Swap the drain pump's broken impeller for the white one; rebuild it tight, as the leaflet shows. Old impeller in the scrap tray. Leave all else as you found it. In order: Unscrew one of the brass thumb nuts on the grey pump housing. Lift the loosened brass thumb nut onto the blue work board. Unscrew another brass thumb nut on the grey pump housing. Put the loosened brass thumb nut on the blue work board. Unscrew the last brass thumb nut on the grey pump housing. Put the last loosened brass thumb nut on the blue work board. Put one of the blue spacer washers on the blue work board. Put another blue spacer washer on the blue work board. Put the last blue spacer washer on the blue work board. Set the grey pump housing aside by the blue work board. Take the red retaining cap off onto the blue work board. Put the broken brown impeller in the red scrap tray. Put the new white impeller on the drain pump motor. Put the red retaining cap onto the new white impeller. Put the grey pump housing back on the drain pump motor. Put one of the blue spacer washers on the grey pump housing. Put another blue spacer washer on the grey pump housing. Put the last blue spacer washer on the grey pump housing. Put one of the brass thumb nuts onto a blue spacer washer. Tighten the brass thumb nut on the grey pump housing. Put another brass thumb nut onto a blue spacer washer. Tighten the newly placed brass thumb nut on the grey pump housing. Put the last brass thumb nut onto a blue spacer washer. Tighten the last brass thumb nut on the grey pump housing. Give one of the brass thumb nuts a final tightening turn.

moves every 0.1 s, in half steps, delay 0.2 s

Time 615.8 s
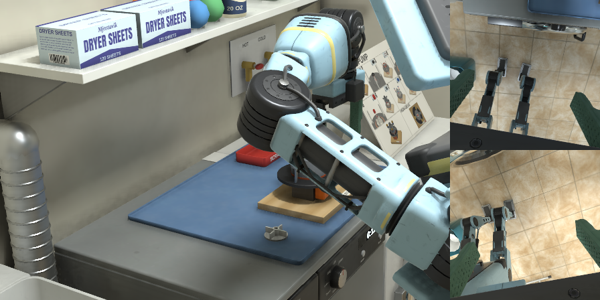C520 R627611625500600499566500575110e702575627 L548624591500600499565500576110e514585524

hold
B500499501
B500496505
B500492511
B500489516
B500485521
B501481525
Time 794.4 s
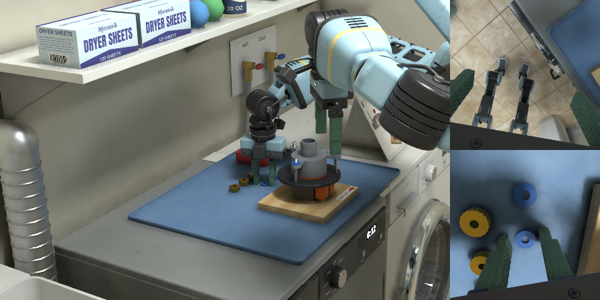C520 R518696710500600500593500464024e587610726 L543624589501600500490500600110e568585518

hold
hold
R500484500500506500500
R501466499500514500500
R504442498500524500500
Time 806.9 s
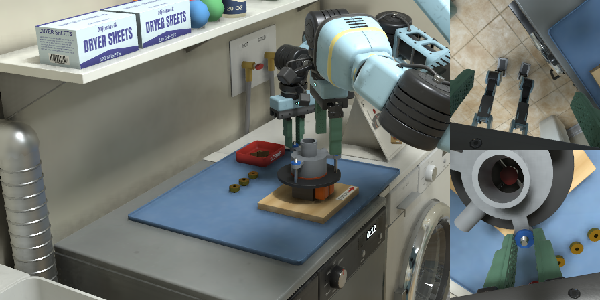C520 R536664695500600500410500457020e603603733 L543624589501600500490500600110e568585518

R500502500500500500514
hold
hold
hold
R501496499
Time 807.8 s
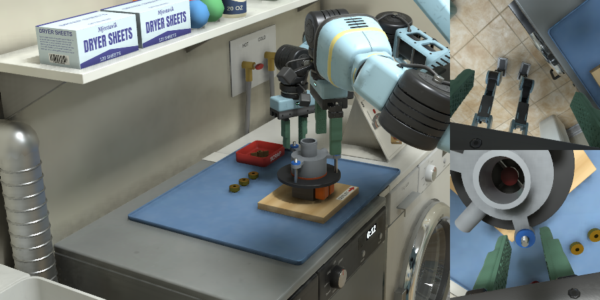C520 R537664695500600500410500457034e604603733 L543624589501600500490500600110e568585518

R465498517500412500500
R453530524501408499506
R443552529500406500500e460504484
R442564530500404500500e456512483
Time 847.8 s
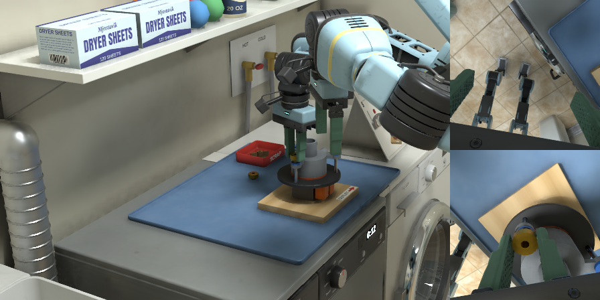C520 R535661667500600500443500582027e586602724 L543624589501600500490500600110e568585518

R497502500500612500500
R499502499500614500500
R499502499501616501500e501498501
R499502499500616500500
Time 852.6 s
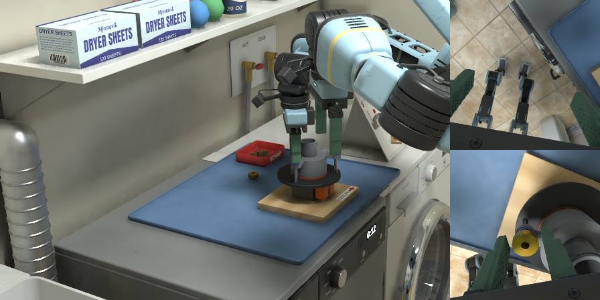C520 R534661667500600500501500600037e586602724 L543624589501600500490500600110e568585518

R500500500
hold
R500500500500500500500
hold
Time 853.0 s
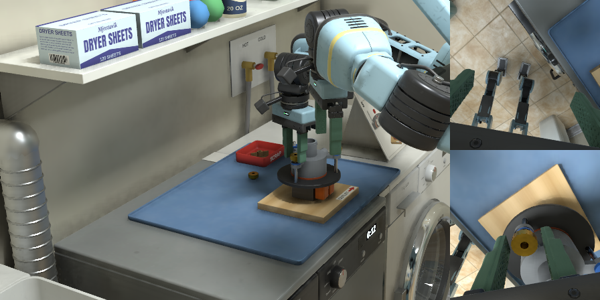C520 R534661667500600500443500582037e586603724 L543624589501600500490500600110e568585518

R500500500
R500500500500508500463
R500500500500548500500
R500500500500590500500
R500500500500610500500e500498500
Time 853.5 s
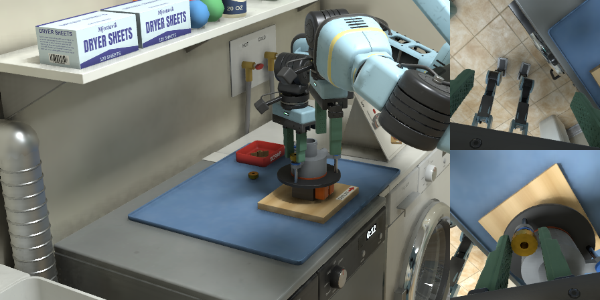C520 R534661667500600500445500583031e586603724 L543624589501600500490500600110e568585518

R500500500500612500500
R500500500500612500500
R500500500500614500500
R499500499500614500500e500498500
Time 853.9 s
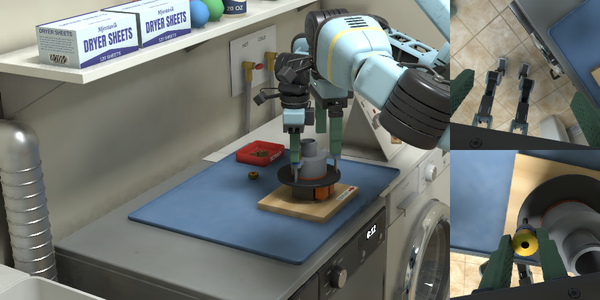C520 R534661667500600500527500596027e586602724 L543624589501600500490500600110e568585518

R499500499500614500500
R499500499500614500500
R499500499500612500500
R499500499500614500500e500500500
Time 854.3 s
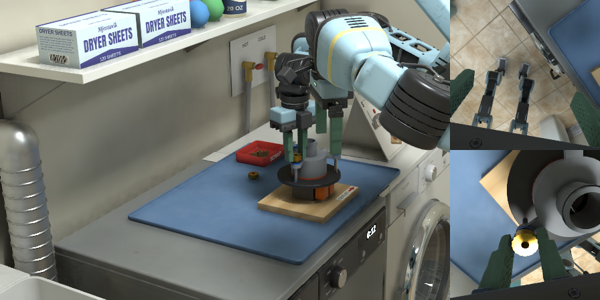C520 R534661667500600500591500542027e586601723 L543624589501600500490500600110e568585518

R499500499500618500500
R499500499500618500500
R497500497499618501500
R497500497499620501500e501494499
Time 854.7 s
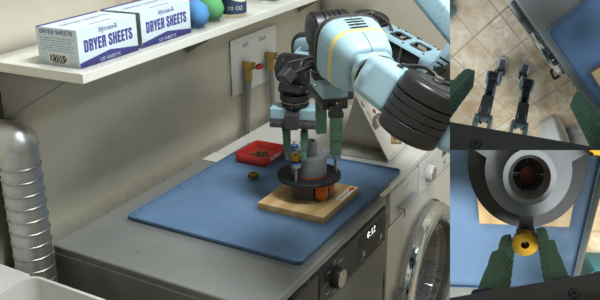C520 R535661667500600500591500458027e586599723 L543624589501600500490500600110e568585518

R496500499500620500500
R496500499499618501500
R496500499500618503500e501492499
R496500499499620501500
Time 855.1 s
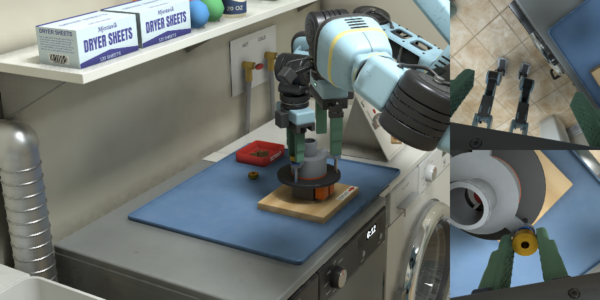C520 R535662667501600500524500403027e586597722 L543624589501600500490500600110e568585518

R497500500499620501500e501494499
R497500500501620501500
R496500502500618500500
R496500502500618500500e500494497
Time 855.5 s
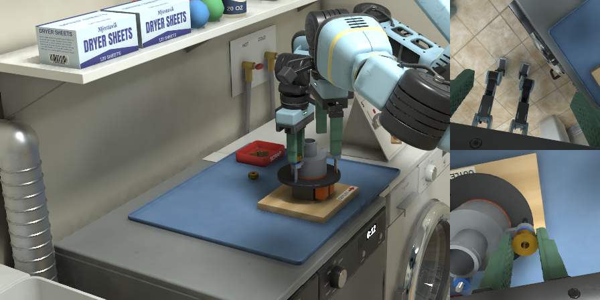C520 R535662666500600500439500421027e587595722 L543624589501600500490500600110e568585518

R496500502501620501500
R497500500501566501510
R499500501501470501500
R499500501500404500500e499512504
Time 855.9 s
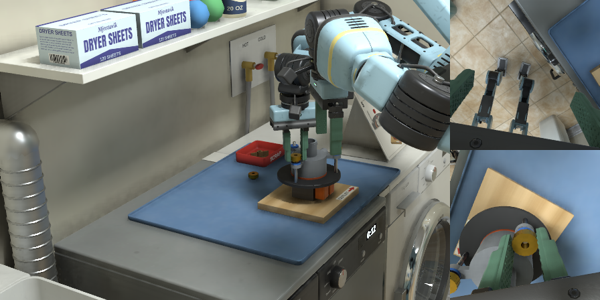C520 R535662666500600500400500493027e587593721 L543624589501600500490500600110e568585518

R499500501500384500500
R500500500500380500500
R500500500500380500500e499512504
R500500500500382500500
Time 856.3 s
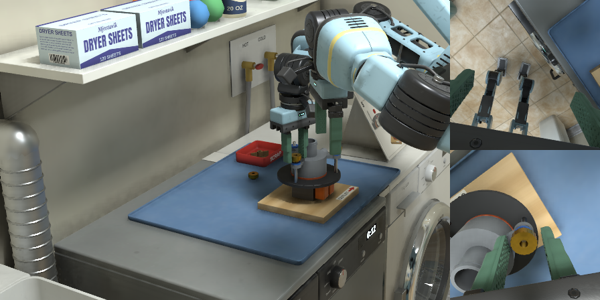C520 R534662667500600500419500441037e587594722 L543624589501600500490500600110e568585518

R500502500500382500500
R500500500500380500500e499514504
R500500500500380500500
R500500500500382500500
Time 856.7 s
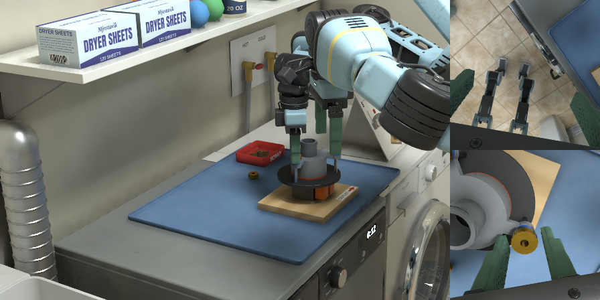C520 R534662667500600500507500400037e586596722 L543624589501600500490500600110e568585518

R500500500500382500500
R500500500500382500500e500508503
R500500500500382500500
R500500500500382500500
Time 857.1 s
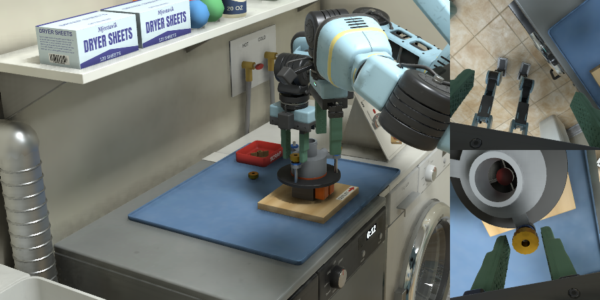C520 R534662667500600500582500443037e586598723 L543624589501600500490500600110e568585518

R500500500500384500500e499508501
R500500500500386500500
R500500500500386500500
R500500500500386500500e497508500
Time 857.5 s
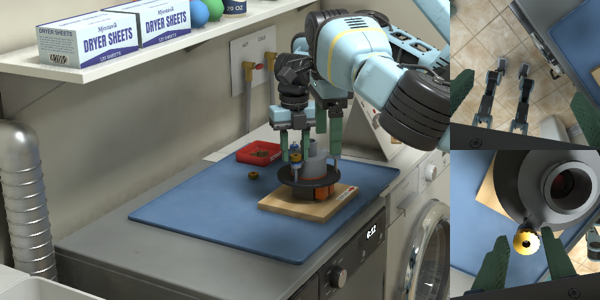C520 R534662667500600500599500517037e586600723 L543624589501600500490500600110e568585518

R500500500500388500500
R500500500500388500500
R500500500500386500500e499506501
R500500500500386500500
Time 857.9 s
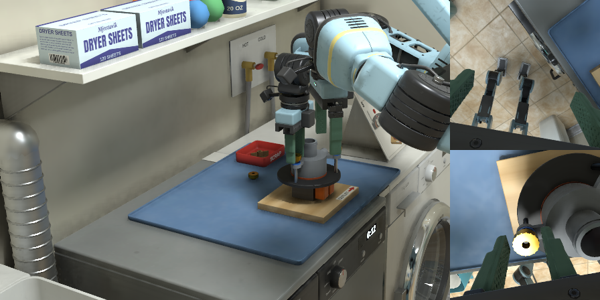C520 R534662667500600500552500586037e586601723 L543624589501600500490500600110e568585518

R500500500500388500500e497508500
R500502500501396501500
R500500500501434501500
R500500500500476500500
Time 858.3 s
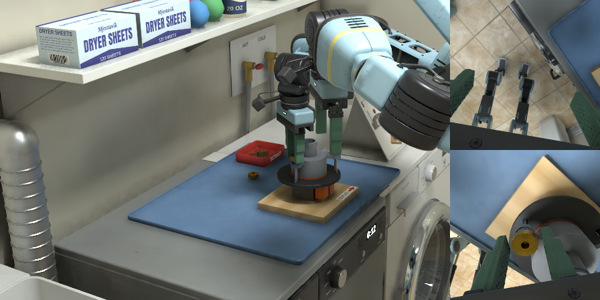C520 R534662667500600500460500592037e586602724 L543624589501600500490500600110e568585518

hold
hold
R501500499500548500463
R501500499500596500500e497500497
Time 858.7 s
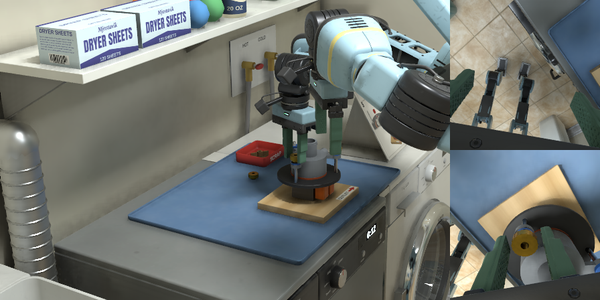C520 R534662667500600500443500582037e586603724 L543624589501600500490500600110e568585518

R500500500500612500500
R500500500500612500500
R501500499500614500500
R501500499499614499500e499500499
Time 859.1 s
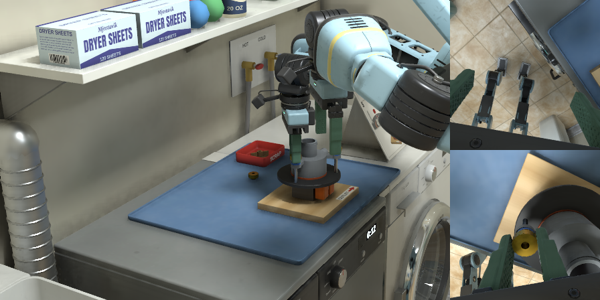C520 R534662667500600500495500600026e586602724 L543624589501600500490500600110e568585518

R501500499500612500500
R501500499499614501500
R500500497499614501500
R500500497500612500500e500498500
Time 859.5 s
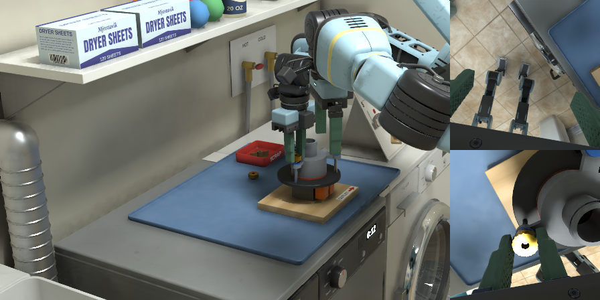C520 R534662667500600501572499569026e586601723 L543624589501600500490500600110e568585518

R500500497499614501500
R500500497499618501500
R499500499499618501500
R497500497499618501500e500494497
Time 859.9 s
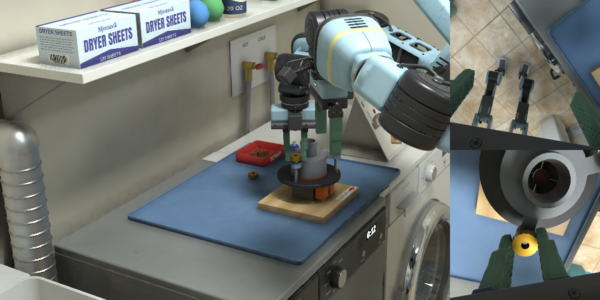C520 R535662667500600500600500490026e586600723 L543624589501600500490500600110e568585518

R497500497499620501500
R497500497499620501500e501494499
R497500497501618501500
R497500500501618501500e499498499
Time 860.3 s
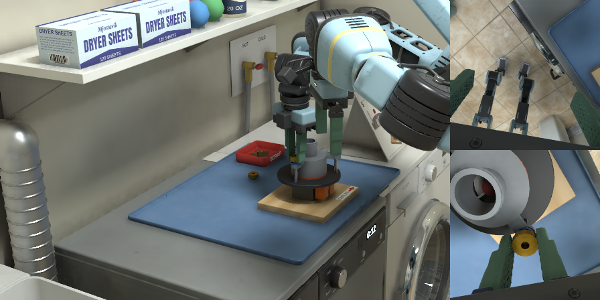C520 R535662667501600500555500416026e586598723 L543624589501600500490500600110e568585518

R497500500500620503500
R497500500501620501500
R497500500500618500500
R497500500500618500500e500492497
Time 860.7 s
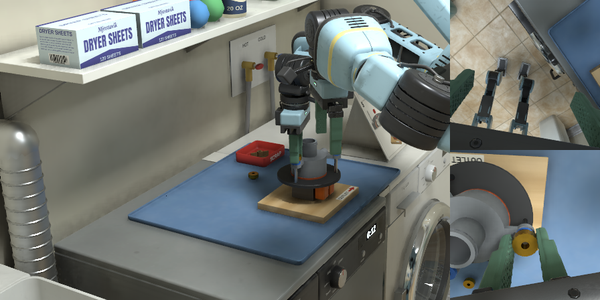C520 R535662666500600500458500409026e586597722 L543624589501600500490500600110e568585518

R497500500500620500500
R499500501500620500500
R499500501500566500510
R499500501500470500500e500508503
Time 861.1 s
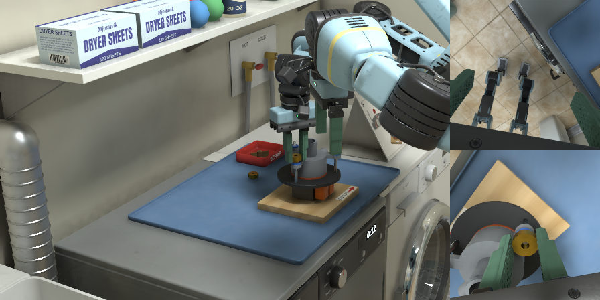C520 R535662666500600500406500465026e587594721 L543624589501600500490500600110e568585518

R499500501500404500500
R499500501500382500500
R499500501500380500500e499512504
R499500501500380500500
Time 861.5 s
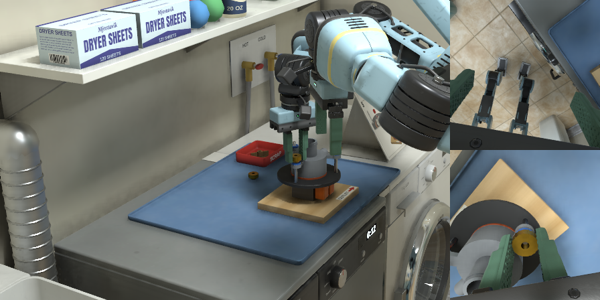C520 R535662666500600500408500461026e587594721 L543624589501600500490500600110e568585518

R500500500500380500500
R500498500500380500500e499512504
R500500500500382500500
R500502500500382500500
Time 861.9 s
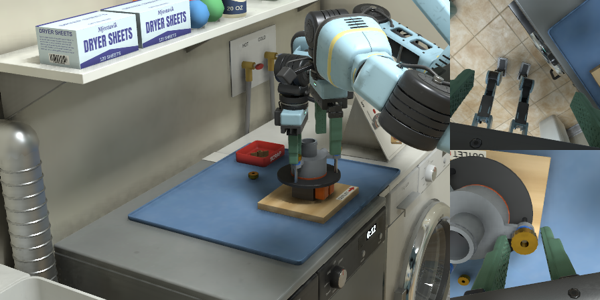C520 R534662667500600500485500401036e586596722 L543624589501600500490500600110e568585518

R500500500500380500500
R500500500500380500500e499514504
R500500500500382500500
R500500500500382500500
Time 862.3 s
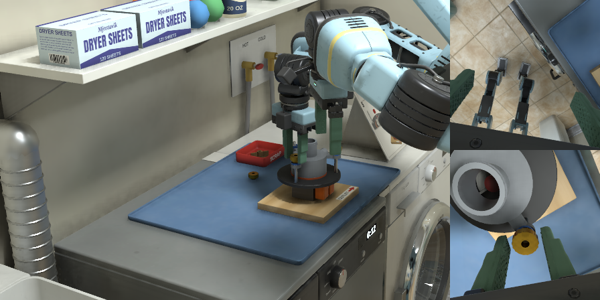C520 R534662667500600500559500420036e586597722 L543624589501600500490500600110e568585518

R500500500500382500500
R500500500500384500500e500510503
R500500500500386500500
R500500500500388500500
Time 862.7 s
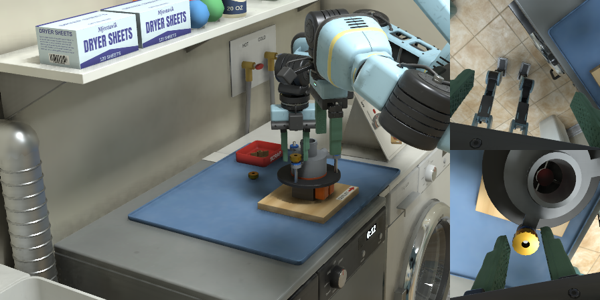C520 R534662667500600500600500507036e586599723 L543624589501600500490500600110e568585518

R500500500500388500500e499506501
R500500500500386500500
R500500500500386500500
R500500500501388499500e497508500
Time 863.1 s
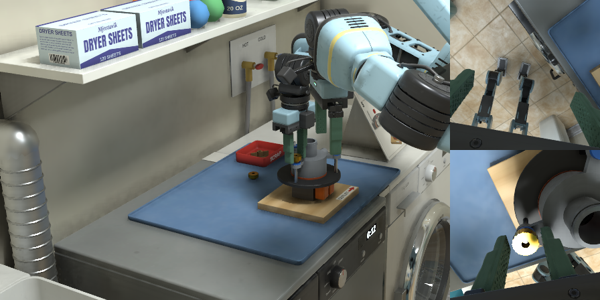C520 R534662667500600500569500573036e586601724 L543624589501600500490500600110e568585518

R500500500501388499500
R500502500500386500500
R500498500500394500500
R501500499500434500500e499506501
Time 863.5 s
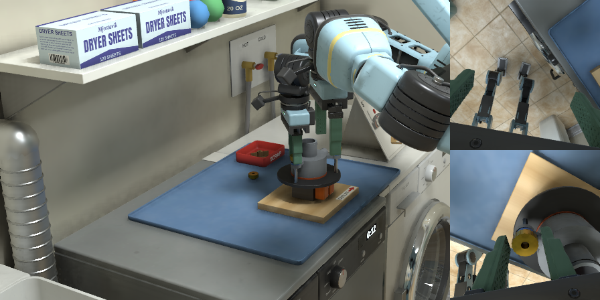C520 R534662667500600500480500598036e585602724 L543624589501600500490500600110e568585518

hold
hold
R499500501500500500500
hold
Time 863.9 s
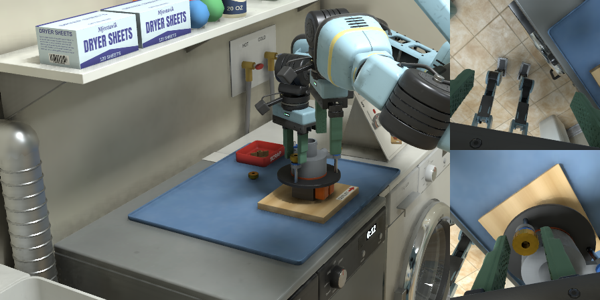C520 R535662667500600500443500582036e585603724 L543624589501600500490500600110e568585518

R500500500
R500500500500508500464
R500500500500548500500
R500500500500590500500
